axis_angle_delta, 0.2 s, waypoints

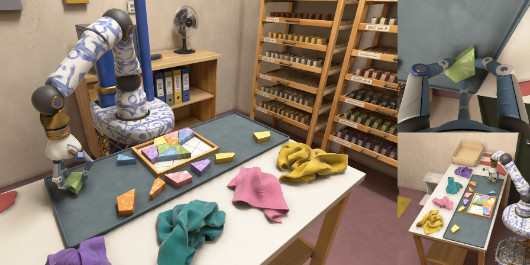R 409 -353 46, 0 0 -100, -25 -97 0, 47, tips 0 -32 147, 27 16 146, -27 16 146. Base. Camera 1124 -415 531, -70 53 -48, 60 80 -1

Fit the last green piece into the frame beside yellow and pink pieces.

position: -0.3 1.3 2.9; rotation: -0.01 -0.01 1.00 5.9; gripper: 3.2; thumb: 0.0 0.7 -0.2; index: -0.8 -0.5 -0.3; middle: 0.8 -0.7 -0.3
base: 0.0 0.0 0.0
